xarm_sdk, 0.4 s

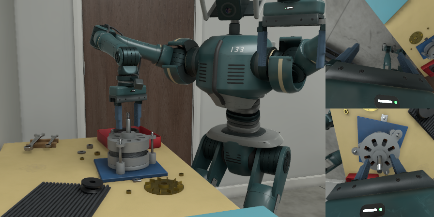R 420 -152 148, 1 1 -100, 98 -20 1, 57. L 455 352 356, 0 0 -100, 0 -100 0, 110. Base. Camera 1206 612 381, -77 -61 -17, -62 78 1
right.set_servo_cartesian([420.2, -152.4, 147.6, 179.6, -0.4, 78.6])
right.set_gripper_position(444)
left.set_servo_cartesian([455.0, 352.2, 356.2, 180.0, 0.0, 0.1])
left.set_gripper_position(850)
base.move(0.0, 0.0, 0.0)

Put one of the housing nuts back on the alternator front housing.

right.set_servo_cartesian([428.9, -142.9, 223.2, 179.8, -0.2, 81.4])
base.move(-0.1, 0.0, 0.0)
